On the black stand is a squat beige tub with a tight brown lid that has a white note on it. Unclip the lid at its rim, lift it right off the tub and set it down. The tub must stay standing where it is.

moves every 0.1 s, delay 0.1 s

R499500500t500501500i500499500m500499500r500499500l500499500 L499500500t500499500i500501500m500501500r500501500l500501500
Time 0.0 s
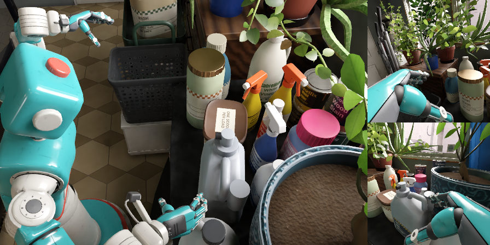C552 R498638310502563578599491505063t510492581i514569582m503570583r492570580l481569568e456664268 L448621416575566491463530412064t510508581i514431582m503430583r492430580l481431568e386640429

R499505509498501497500t500505501i500495501m500495500r500495500l500496502 L509503500502503499500t500495501i500502501r500502500l500501501
R500514523494502493500t500507501i500494501l500497502 L524508501506507498500t500485503i500508502m500505500r500504500l500502501
R500521535491503490500t500506500i500494500m500495500r500495500l500497502 L536513501510510498500t500494501i500504501m500502500
R499524542490503488500t500505500m500495500r500495500l500499501 L542515500512512497500t500488501i500507501m500503500r500504500l500503502
R498525544490503487500t500504500i500496500m500495500r500495500l500497501 L543516498513513496500t500499500i500501500m500502500r500503500
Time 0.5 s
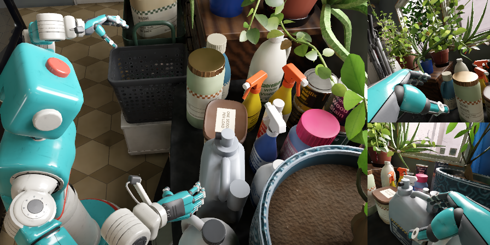C552 R499645320511569571598481503053t510500582i514562583m503564583r492564580l481565570e457667270 L460625417575565490455539420052t510497584i514437584m503434583r492434580l481434569e392642433

R497525544490502487500t500505500i500495500m500495500r500495500l500496502 L541517496513513496500t501481499i500510501m500508500r500505500l500504502
R496526544490502488500t500505500i500495500m500495500r500495500l500497501 L538519495512512496500t500505498i500500499m500505500
R496528543490501488500t500505500i500496500m500495500r500495500l500491501 L535520493512512496500t500507498m500504500r500504500l500504501
R497529541490500488500t500504500i500495500m500495500r500495500l501495501 L530521491513512496500t499508499i500497499m500503500r500504500l500504501
R497531540491499488500t500504500i500495500m500495500r500495500l500496500 L526523488513513496500t500501499i500501499m500504500r500504500
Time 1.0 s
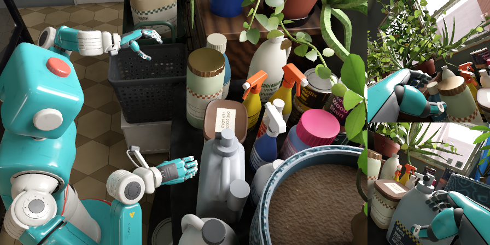C552 R498658341528576559592462505040t510506582i514556583m503557583r492557580l482558572e463675281 L479633415577563487443557441043t510494583i514441583m503440583r492439580l481439571e402645436

R498533538492498487500t500504500i500495500m500495500r500495500l500496500 L523525485513513496500t500497500i500503500m500504500r500504500l500503501
R500534537492498487500t500504500i500495500m500495500r500495500 L521526483513512496500t500496500i500504500m500504500r500504500l500503500
R502535536493498486500t500504500i500495500m500495500r500495500l500496500 L518528481513512495500i500505500m500503500r500503500l500504500
R502535536494498485500t500504500i500495500m500495500r500495500l500496500 L516530480513512495500t500497500m500503500r500503500l500503500
R501535536494499485500t500504500i500495500m500495500r500495500l500496500 L514531479513512495500t500497500i500504500m500503500r500503500l500503500
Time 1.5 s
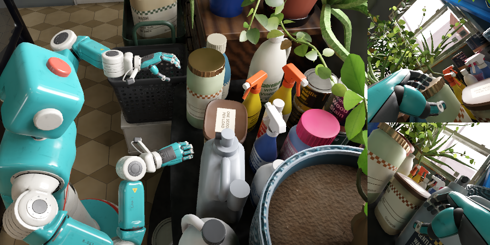C552 R499678363546575548579441516025t510512582i514547583m503548583r492548580l482550572e463686295 L493649406578561484437573473036t510492582i514446583m503446583r492446580l481445572e410649438

R501535537494499485500t500505500i500495500m500495500r500495500l500496500e492514527 L513531478513512495500t500491499i500504500
R501535537494498484500t500505500i500494500m500495500r500495500l500495500 L512533477513512495500t501479495i500511498m500506499
R501534537494498483500t500505500i500494500m500495500r500495500l500495500 L511534476513512495500t500492498i500505499m500503499
R500530533494499484500t500505500i500494500m500495500r500495500l500494500 L508531478512511496500t500507501i500498500m500499500
R499524527495499487500t500505500i500494500m500495500r500495500l500494500 L506526482510509496500
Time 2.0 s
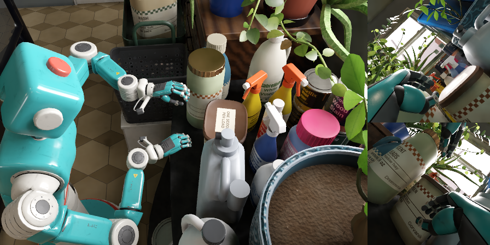C552 R500696383565564542559424526010t510519582i514539583m503540583r492540580l482543572e457694310 L500666394579558480441581504015t510478580i514454582m503452582r492448580l481447572e420659437

R499515517497499492500t500505500i500494500m500495500r500495500l500494500 L503517488506506497500
R500506507t500505500m500495500r500495500l500494500 L501507494
R500500501500500499500t500506500m500496500r500496500 L500500498501500500500i500499500
Rt500505500m500499500
Rt501514494i499492497m500496498 L499499500
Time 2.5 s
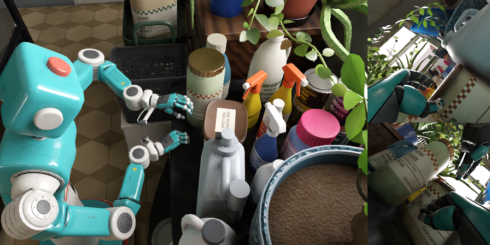C552 R500702390570559540551419529000t510526583i514533583m503533583r492533581l481535572e454695318 L501673390579557479444582514029t510488582i514450583m503449583r492449580l481447572e424665436

Rt504528482i498484491m501492495
Rt505528481i498482491m501491495
Rt504516491i499488494m501495497
R499499498t502500500i499497499m501498500
R499498498t501494504i501500500m501500501 L498498499
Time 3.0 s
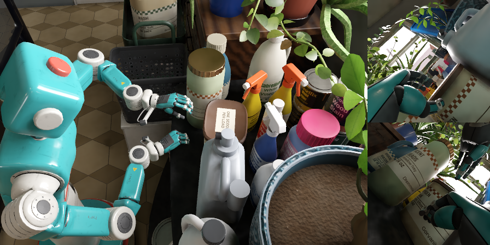C552 R500702390570559540551419529000t508538578i513529581m502530581r492532580l481534572e454695318 L501673390579557480444582514030t510489582i514449582m503449583r492449580l481447572e424665436

R499498498i501500499m501500500
Rt501495504i501501499 L499498499
Rt500494503i500501499m500501500
Rt499495502i500501499
Rt499495501i500501499m500502501
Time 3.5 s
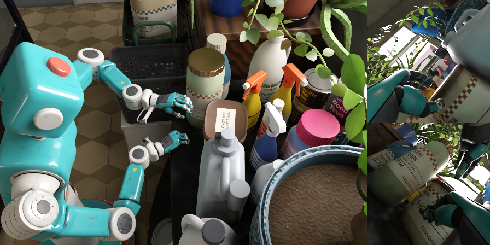C552 R500701389570559540551419529000t509534581i515532583m503530582r492532580l481534572e454695317 L501672390579557480444582514030t510489582i514449582m503449583r492449580l481447572e423664436

Ri501501499
Ri501501499
Rt498495502i501501499
Rt498497501i500500498
Rt498495502i500501499
hold
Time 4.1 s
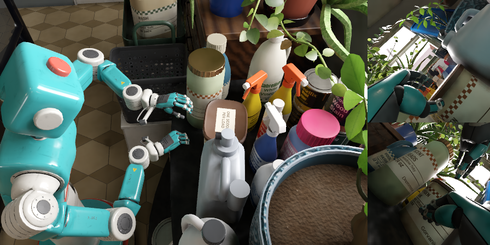C552 R500701389570559540551419529000t510534581i516533583m503530582r492532580l481534572e454695317 L501672390579557480444582514030t510489582i514449583m503449583r492449580l481447572e423664436

Rt498496501i500500499
Rt497495501i501500500
Rt497496501i500499500m500501500
Rt497497501
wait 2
Rt497495502i499500500
Ri500501500
Rm500501501
Rt497494502
Rt497496501i500499499
Ri500499500
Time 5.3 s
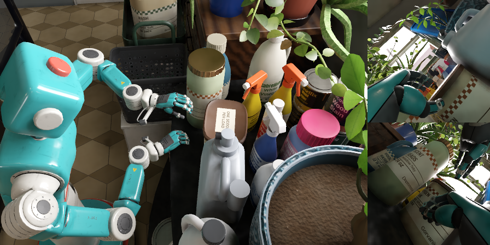C552 R500701389570559540551419529000t510535581i517533582m503531582r492532580l481534572e454695317 L501672390579557480444582514030t510489582i514449583m503449583r492449580l481447572e423664436

hold
hold
hold
hold
Rt498496501
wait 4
R506501501 L506503498499501494500
R513503502500501500500e507493508 L513506497497501489500
R517504504e510489510 L519509497496501486500
R518504504e510487511 L521509496496501485500
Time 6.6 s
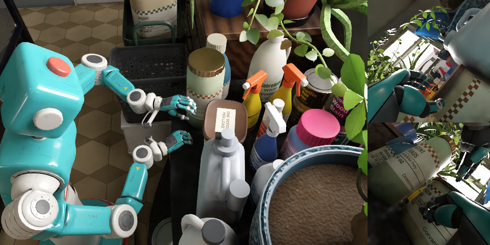C552 R504702390571559539552419529000t510534581i517533582m503531582r492532580l481534572e455694319 L505674390584548477453587512030t510489582i514449582m503449583r492449580l481447572e425669435

R516503503e508488511 L520508496496500486500e514531481
R513502501500501500500e506490510 L517505496497500489500e513524482
R510501500i499499499e505492507 L512502497
R507499499e505493505 L508500498500500498500
R503498499t498497501 L504498498
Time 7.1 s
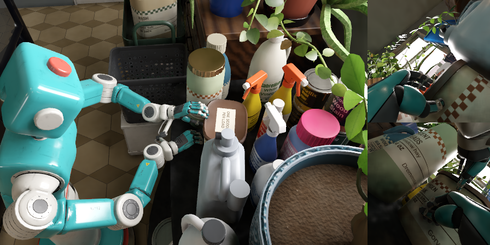C552 R512704392571559538552419528000t510534581i517533581m503531582r492532580l481534572e459689323 L515677389591532475469595508030t510489582i514449582m503449583r492449580l481447572e431682426

hold
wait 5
Lt500497500i500502500m500502500r500502500l500503500
Lt500495500i500504500m500505500r500505500l500506500
Rt497497501 Li500504500r500505500
Ri500499500 Lt500495500i500504500m500505500r500505500l500506500
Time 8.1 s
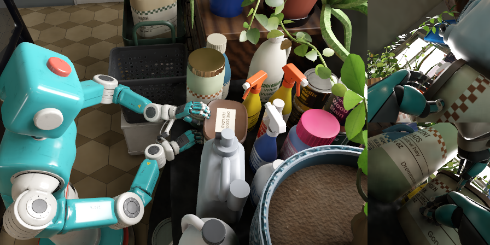C552 R512704392571559538552419528000t510535581i516533581m503531582r492532580l481534572e460688323 L515677388592531475470595508028t510489582i514451583m503451583r492451580l481451572e432682426

Rt497496501 Lt500494500i500504500m500505500r500505500l500505500
Rt497494501i500501500 Li500504500m500499500r500505500l501505500
Lt500492500i500499500m500499500r500500499l501505500
Rt497496501i500499500 Lr500499500l500505500
Rt498500500i500497499m500500499 Lt500491499l500501500
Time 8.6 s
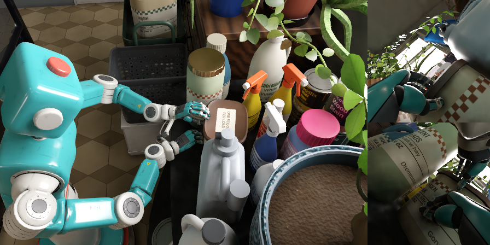C552 R512704392571559538552419528000t510534581i517533581m503531582r492532580l481534572e460688323 L515677388592531475470595508024t510487583i514454583m503453583r492455581l482458572e432682426

Lt500490499l500499500
Rt497497501i499500500m500501500 Lt500490499
Ri499500500m500500501 Lt500491499
Lt500491499
Rt498496501i499500500 Lt500491499
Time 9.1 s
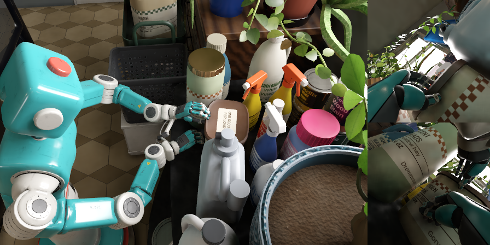C552 R512704392571559538552419528000t510535581i517533582m503531582r492532580l481534572e460688323 L515677388592531475470595508017t510479583i514453583m503453583r492454581l482458572e432682426

Rt498495501m500501500 Lt500491498i500502499m500502499r500502499l500499500
Rt498496501 Lt503476488i500511497m500507497r500505499
Rt498497501 Lt506464474i499520493m500512495r500507498
Lt508460464i499523490m500514494r501508497l500501500
Lt508462466r501509497l500502499
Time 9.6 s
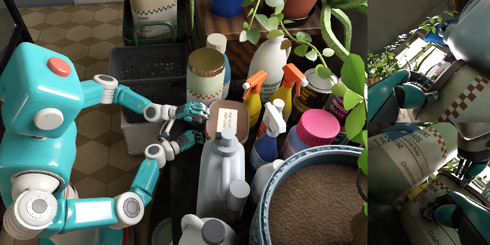C552 R512704392571559538552419528000t510534581i516533582m503531582r492532580l481534572e460688323 L515677388592531475470595508012t510475583i513455582m502454582r491454581l482457572e432683426

R501499498t497496501i500499500 Lt508462466r501508497l500503499
R504500498 Ll500501500
R504500498e504494503 Lm501514495
R502500499t497495501i500500499e504494503 L499498499i499523490
R501501498e502496503 L499496499
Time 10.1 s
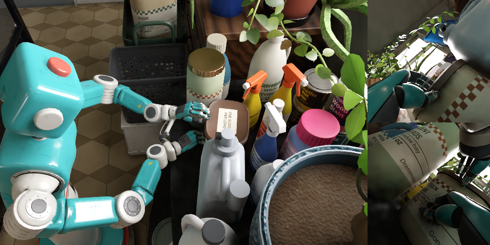C552 R514705392571559538552419528000t510534581i517533582m503531582r492532580l482533572e461687324 L515677388592531475470595508011t510475583i514455582m502454582r492455580l482460572e432683426

R501502498t497497501e500498503 L499495499
R501502498t498498500i500499500 L498495499t508461465i499521491r500506499l500499500
R501501498 L498495500
R500501498l499501500 L497494500
Rt498499500i499498499m500499500 L497494499i499519491m501511495l500501500
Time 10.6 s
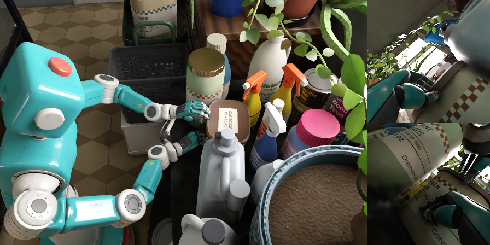C552 R515706392571559538552419528000t510535581i517533582m503531582r492530580l483533572e461686324 L516676388592531475470595508011t511477583i514457582m502456582r491457580l482459572e433682426

R500500498 L497494499
R501500498 L497494499
Lt506461465i498522490r501506498
R500500499 L500499499t505462467i497523489m502513495r501507498l500499500
hold
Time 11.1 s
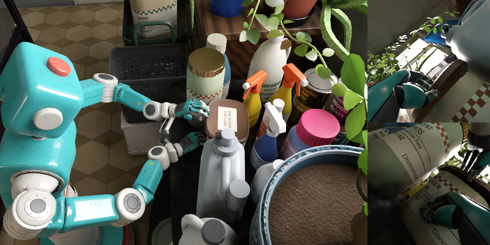C552 R515706391571559538552419528000t510534581i517532581m503530582r492531580l483533572e461686325 L515674388592531475470595508010t512475582i514454582m502455582r492456580l482460572e432681426

hold
R486497496501499500500i500498499 L495501499
R473494492501498501500t498498501i499498499m500502500r500502500l499501500 L491503499t502466475i498519492m499511496l500501500
R468491484502497502500t498492502i500504501m500505500r500504500l499504500 L488504498t500469480i498517494m499509497r500506498
R469489475503496503500t497488502i500506501m500508501r500507500l500506500e502506462 L489505498t500477488i497512496m500507498r500505499
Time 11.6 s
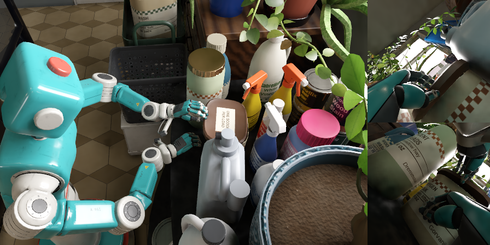C552 R508705389570560540552420529000t510534581i517532581m503531582r492533580l482534572e461688320 L513675388592531475470595508011t511475582i518455582m503454583r492455581l482459572e431681427

R473488468503495504500t497484502i500511501m500510501r500509500l500508500 Lt500491497i497504499m501502499r500502500l500499500
R477488464502494504500t498486502i500507500r500505500l500505500 L497501499t502500500i500499500m501499500r500499500l500498500
R480489462502495504500t499489500i500508500m500509500r500507500l500507500 Lt502502499i501497500m501497500r500497500l500496500
R482490462503495504500t501495500i499504500m500505500 L499499499t501503499i501495500m500495500r500495500l500494500
R484490461503495504500t501493500i499506501m500507500r500507500l500507500e493489457 L503499498t500511499i500492500m499493500r500494500l500492500
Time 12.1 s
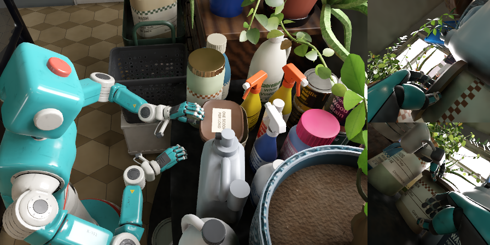C552 R496700372561562548555422530016t508518582i517544582m503543582r492543580l482545572e460690298 L511677388592531475470595508017t512478582i516452582m504452583r492453581l482456572e429682427

R486490460503496503500i499505501r500505500l500505500e491485457 L507499498t499508500i499497500m499498500r500499500l500496500
R487491459502496503500t501494500i498506500m500506500r500506500l500506500 L508499498t499504500i498503500m499504500r500503499
R488492459502496503500 L505499498t498495500r500506499l500505500
R489492459502497503500t501495500i499505500m500505500r500505500l500505500 L502499499i499505500m499505500r500506500
R490492460502497503500m500504500r500504500l500504500 Lt499495500i500504500m500505500r500505500l500505500
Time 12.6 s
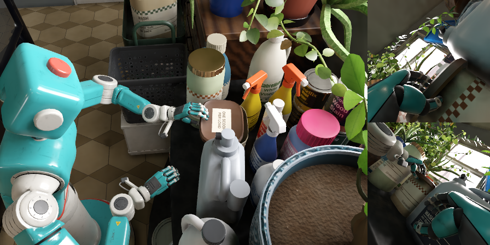C552 R489695351554563556558424531031t509510583i514552582m503551582r492552580l482553572e453682275 L514677387592531475470595508022t510483582i514451583m503452583r492454580l482454572e432683426

R491494466501497503500t501496499i500504500m500504500r500504500l500504500 Lt500496500i500504500m500505500r500505500l500505500
R493496473501498502500 Lt500496500i500504500r500499500l500505500
R496498485501499501500t500498500 Lt501500500i500505500m500500499l500505500
L499499499500500499500t500496499i500501500m500502499r500502499l500501500
L499495499500500498500t501489497i500504499m500504499r500502499
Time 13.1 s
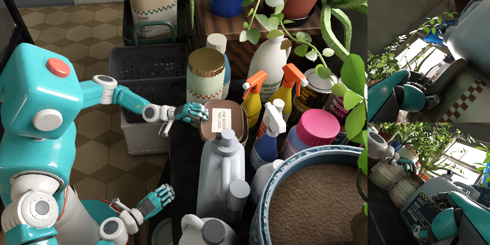C552 R485693338549564559559426531040t510506582i514556582m502556582r492556580l482558572e442673262 L514676387592531475470595508016t510481583i514456583m503455583r492455580l481460572e432683426

R500499500 L498491499499500496500t502482493i499507497m500506498
L497485498498500493500t502481492i499509497m500506498r500502500l501501500
L496482497497500491500t501483493m500506498l501502499
L496482497498500492500i500510497
L497485498498500494500t500485494i500511497m501507498r500503499
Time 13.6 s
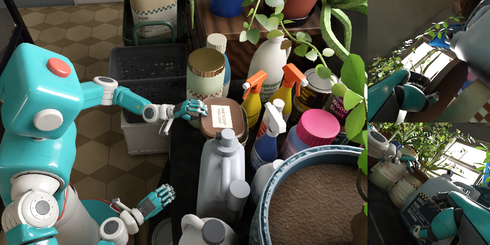C552 R486693338549564559559426531041t510505582i514556582m502556582r492556580l482558572e442672261 L514670386594520474480598505012t511477582i513455583m502456583r492457580l482460572e432684425

L498491499499500496500
hold
Lt499484494m500506498l499500500
hold
hold
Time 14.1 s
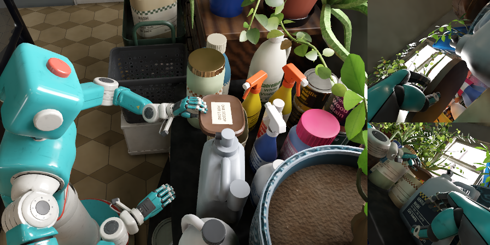C552 R486693338549564559559426531041t510505582i514556582m502556582r492556580l482558572e442672262 L513667386595516474485599504012t511478582i513456583m503457583r491458580l481461572e433684425

hold
hold
R499500500
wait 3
L483497494504498500500t498484493i501510497l501501500
L466495490508496500500e484492512
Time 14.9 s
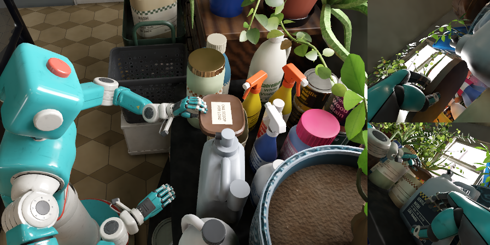C552 R486693338549564559559426531041t510505582i514556582m502556582r492556580l482558572e442673262 L513667386595516474485599505012t510478582i513456583m502457583r491458580l481460572e433684425

L455497491509495500500e477486517
L452502494507496501500
L453513497
L458523500501500500500
L468534500
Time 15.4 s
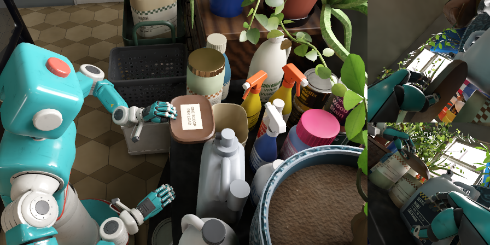C552 R485693338549564559559426531041t510505582i514556582m502556582r492556580l482558572e442673262 L490670383597519482483597515012t510478582i514456583m502457583r491458580l482461572e420678432

L479542499
L489548499
L495550499500501500500
L500551499
L503549500
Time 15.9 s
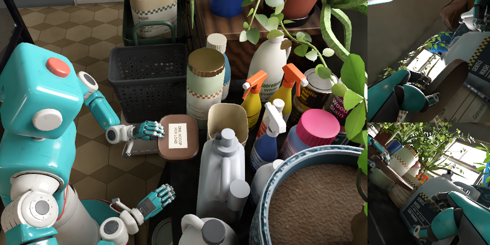C552 R486693338549564559559426531041t510505582i514556582m502556582r492556580l482558572e442673262 L482691383596519482484598515012t510478582i514456583m503457583r491458580l482460572e413683429

L504541500
L504532500
L502522501m500505498l499501500
L500515501
L500509500
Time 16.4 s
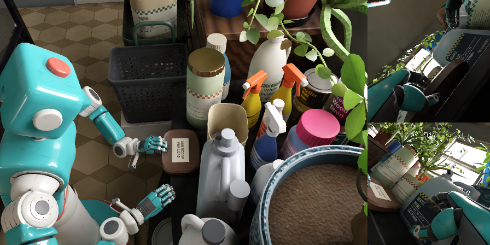C552 R486693338549564559559426531041t510505582i514556582m502556582r492556580l482558572e442673262 L484711383596519481484598515012t510478582i514456583m502457583r491458580l481460572e415693421

L500505500
hold
hold
hold
Lt499492497i499505498m500503499r500501500l501500500
Lt501500500i500500501m500501500r500501500l501500500
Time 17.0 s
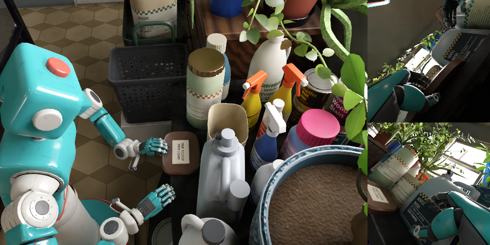C552 R486693338549564559559426531041t510505582i514556582m502556582r492556580l482558572e442673262 L484714383596519481484598515012t510478582i514456583m502457583r491458580l481461572e416694420

Lt500502500i500498500m500498500r500498500l500498500
Lt500504500i501496500m500495500r500495500l499495500
Lt499507500i500493500m500493500r500493500l498488500
Li500496500m500496500l500492500
Li499499500l501494500
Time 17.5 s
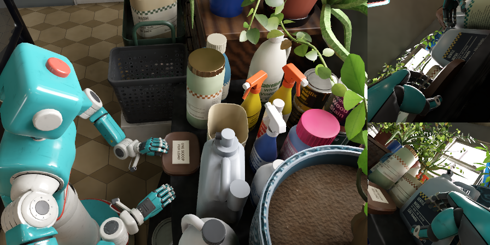C552 R486693338549564559559426531041t510505582i514556582m502556582r492556580l482558572e442673262 L484714383596519481484598515024t510485582i514450583m502451583r491452580l480452572e416694420

hold
L496500501t500509500i500492500m501492500r501491500l501491500
L489500502l501493500
L480499503t500509500i500492500m500492500r500491500l501493499
L471498505r500496500
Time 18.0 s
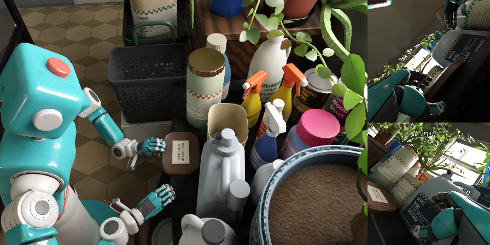C552 R486693338549564559559426531041t510505582i514556582m502556582r492556580l482558572e442673262 L482714383596519481484598515039t509493582i514444583m503445583r492444580l481442572e415694421

L467492507501500503500
L469483507502500510500
L477476505503500514500
L485473502503500514500
L491478500502500511500
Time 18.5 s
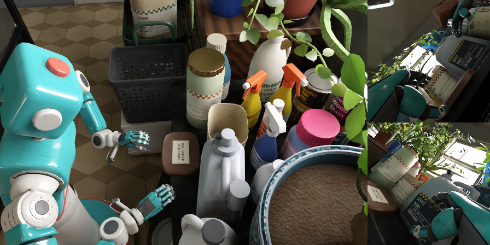C552 R485693338549564559559426531041t510505582i514556582m502556582r492556580l482558572e442673262 L467707386593534482469594518048t509498582i514440583m502441583r492440580l482440572e407682430

L495488500
hold
hold
hold
hold
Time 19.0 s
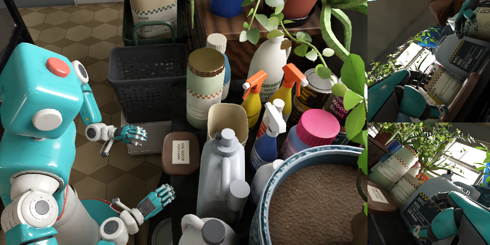C552 R486693338549564559559426531041t510505582i514556582m502556582r492556580l482558572e442673262 L466703386590540483463591519048t509498582i514440583m502441583r492440580l482440572e407674434

hold
L500500500
hold
hold
hold
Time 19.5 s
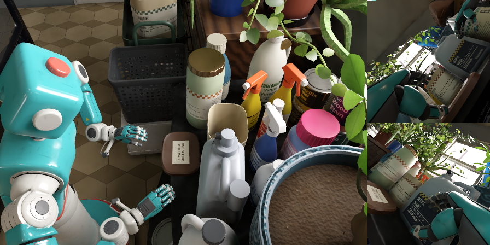C552 R486693338549564559559426531041t510505582i514556582m502556582r492556580l482558572e442673262 L466703387590540483463591519048t509498582i514440583m502441583r492440580l482440572e407675433

done
